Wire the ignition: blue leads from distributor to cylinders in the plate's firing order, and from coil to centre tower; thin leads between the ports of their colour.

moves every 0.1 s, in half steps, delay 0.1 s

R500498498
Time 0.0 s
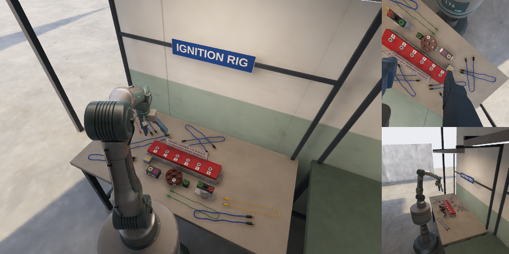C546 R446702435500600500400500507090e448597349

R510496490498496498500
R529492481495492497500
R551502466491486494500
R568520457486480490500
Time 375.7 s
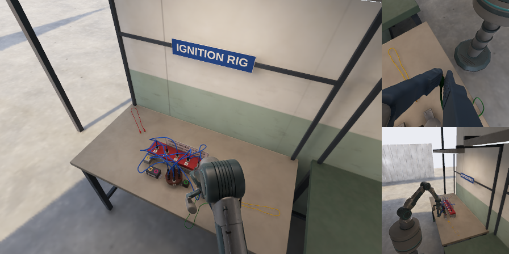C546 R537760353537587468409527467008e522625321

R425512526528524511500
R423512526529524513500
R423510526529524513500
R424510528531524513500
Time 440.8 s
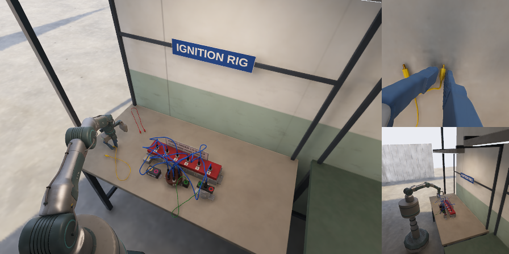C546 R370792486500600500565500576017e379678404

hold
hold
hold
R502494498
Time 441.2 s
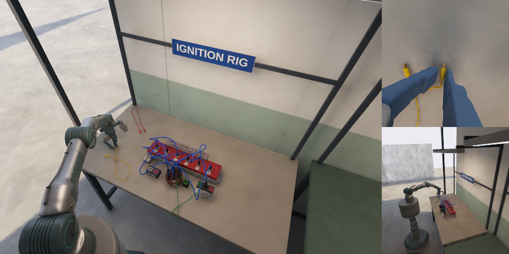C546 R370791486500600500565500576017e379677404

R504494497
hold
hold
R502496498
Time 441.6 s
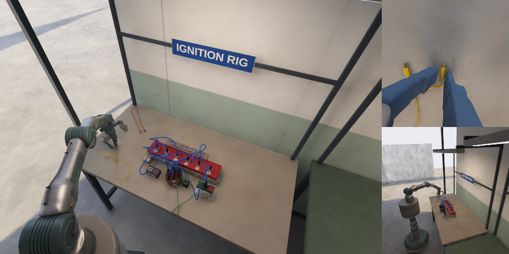C546 R370791486500600500565500576017e379677404

hold
hold
hold
hold
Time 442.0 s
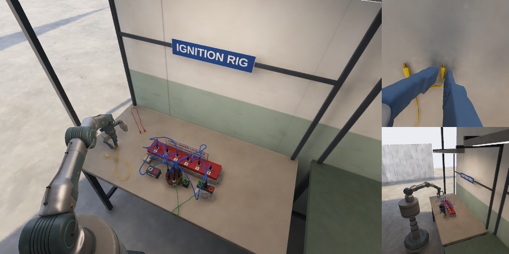C546 R371791486500600500565500576017e379677404

hold
hold
hold
hold
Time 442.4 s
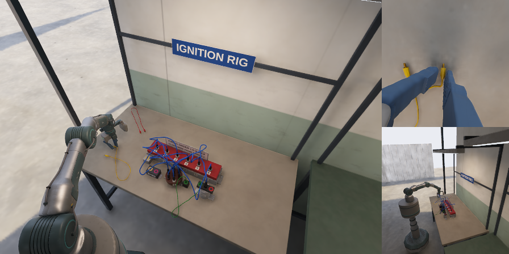C546 R371791486500600500565500576017e379677404

hold
hold
hold
hold
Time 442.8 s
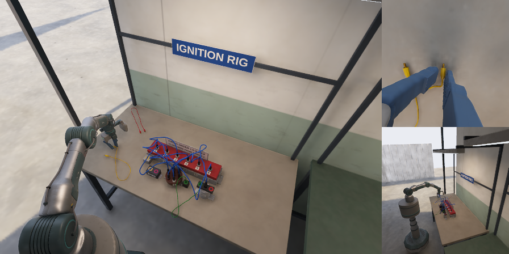C546 R371791486500600500565500576017e379677404

hold
R498496498510498510500
R496492501518496521500
R498488500523496528500
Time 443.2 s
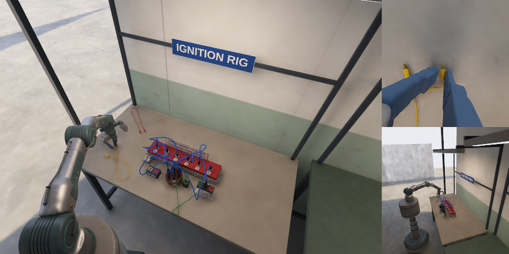C546 R370791486496600504564500577017e380675404

R496488501526496530503
R496488501528496530500
R494488503528496532500
R496488503526496532500
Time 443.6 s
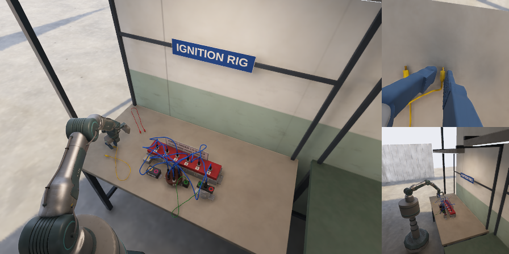C546 R369789487475594522562498578020e386663403

R496488503526496532500
R496486501526496532500
R496486501528496532500
R496486501528494532500
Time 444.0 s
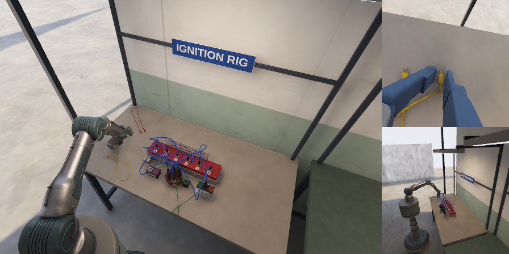C546 R368787487455581536560498580020e394661403

R496486501528494532500
R496484499528496532500
R497486496528496532500
R497484496528496532500
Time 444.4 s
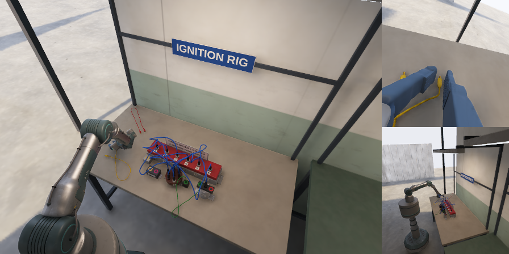C546 R367785488438561549558495581020e401665403

R499486496526496530500
R499486496523496526500
R499488496520496523500
R497492496513498514500
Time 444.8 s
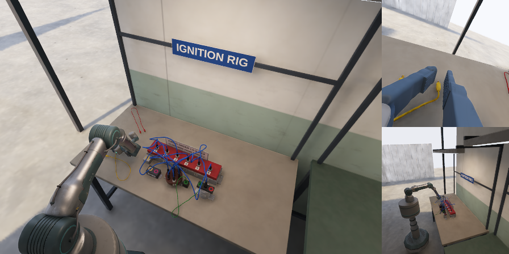C546 R367782487426539555557492582020e407674403

hold
hold
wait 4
R498498500
hold
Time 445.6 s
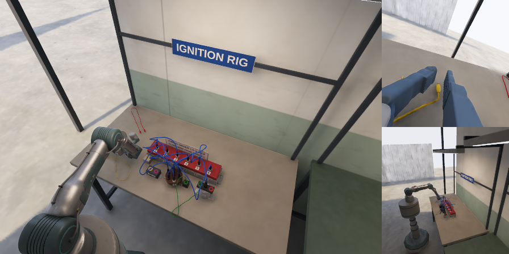C546 R367782487425534556557492582020e408678403

R498498498
hold
hold
R498506500495496493500
R496514503489492486500
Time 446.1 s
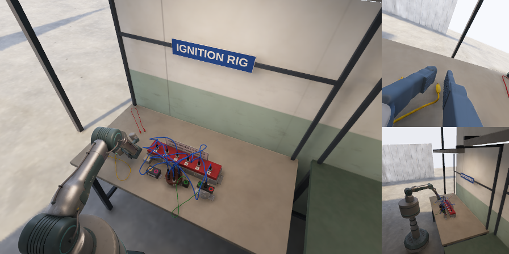C546 R367782487425534556557492582020e408678403

R497518505486490480500
R496520503486490480500
R499518504486490480500
R501518504488490480500
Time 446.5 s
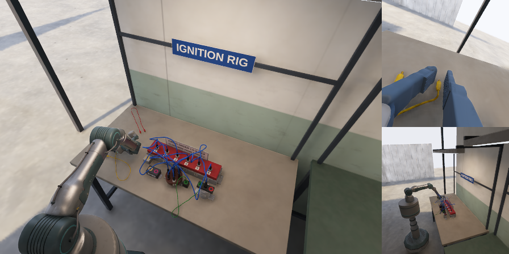C546 R366786488426547548551493586020e406678404

R504514501494494487500
R505510495497498494500
hold
hold
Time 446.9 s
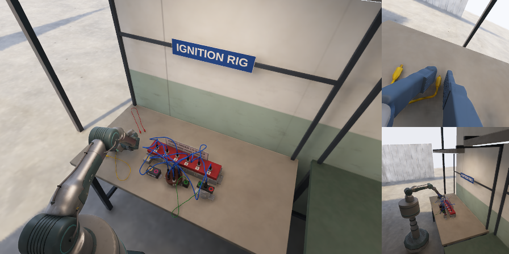C546 R367790489429556542546493588020e405678404

R500498498
hold
R499498496500500500496
R499500492500498500500
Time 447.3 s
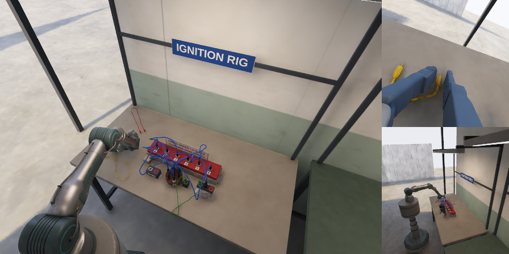C546 R367790489429556542546493588020e405679404

R498502490
R499500492500498500500
hold
hold
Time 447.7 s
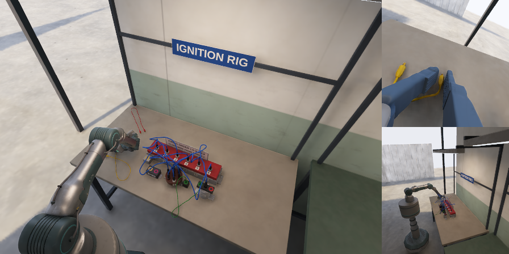C546 R367791488428557541545493589016e405679404

R500498498500500500484
hold
hold
hold
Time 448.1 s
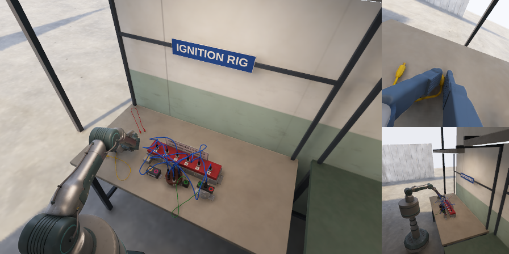C546 R367791488428557540545494589008e405679404

hold
hold
R499472496
R501446496499500496500
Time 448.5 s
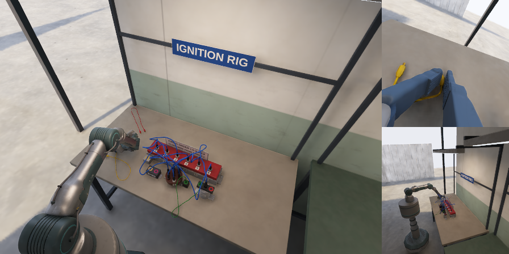C546 R367791488428557540545494589008e405679404

R506430489495498485500
R510432478487498474500
R514432467484498466500
R519436458483498462500
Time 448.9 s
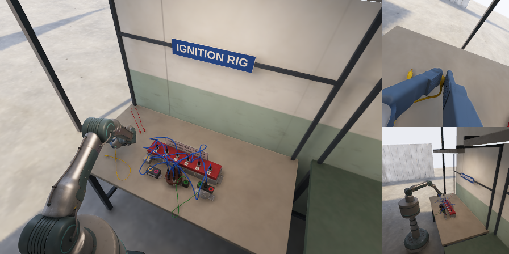C546 R368778485436567537544493589008e403663402

R528444450483498462500
R537456445483498462500
R549474442481498463500
R559490443481500463500
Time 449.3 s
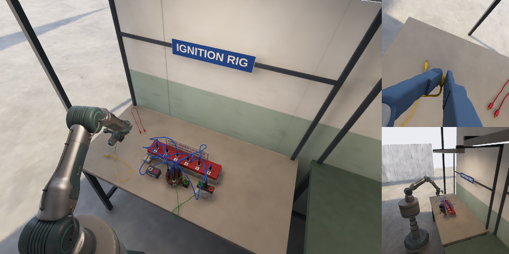C546 R375768475455585528541492591008e399641397

R565500444483500462500
R567502445483498462500
R569502443483498462500
R569502443483500460500
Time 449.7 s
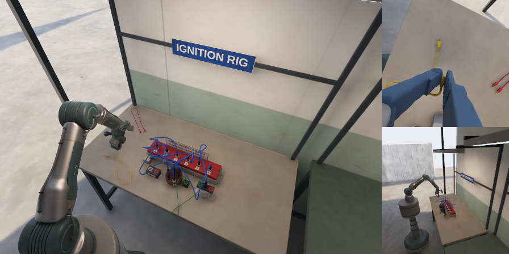C546 R388768464478596517538492592008e398633392

R569502445483500460500
R567502445481500461500
R567502445483498462500
R569500445483498462500
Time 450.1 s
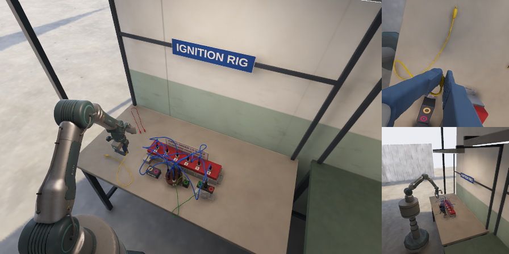C546 R402768453504600505536494593008e396629391

R574500438486500470500
R582502435492500479500
R590504435496500489500
R593508443
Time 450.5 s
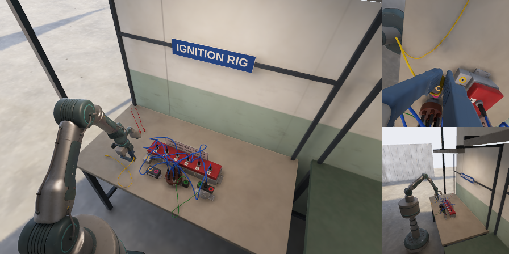C546 R417769440521598498534494594008e397627389

R589514466
R581518487
R565518500
R547514502
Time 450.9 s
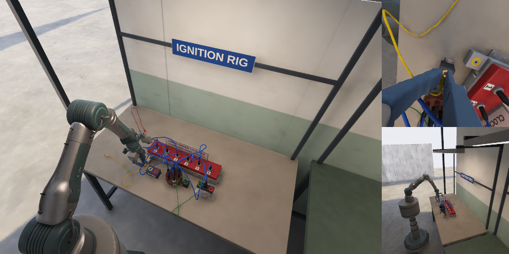C546 R435773434522597497535495594008e409628388

R525508502
hold
R500498498
hold
